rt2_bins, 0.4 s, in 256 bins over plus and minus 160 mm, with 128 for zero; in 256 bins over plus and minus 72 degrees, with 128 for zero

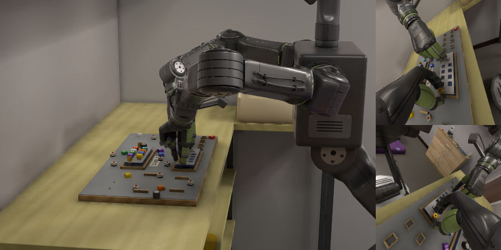R 408 -66 56, -1 0 -100, -36 93 0, 22, tips 15 28 124, 23 65 125, 6 65 125, -10 40 66, -21 39 59. L 405 72 55, 0 0 -100, -46 89 1, 22, tips 16 -28 125, 24 -65 125, 6 -65 125, -10 -40 66, -21 -39 60. Base. Camera 175 1693 581, 12 -96 -26, -99 -13 0

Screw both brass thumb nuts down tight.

0 128 129 128 128 128 185 210 128 131 128 128 126 128 128 127 128 128 128 128 128 128 128 128 127 128 128 128 183 208 128 125 128 128 129 128 128 129 128 128 128 128 128 128 128 128 128 128
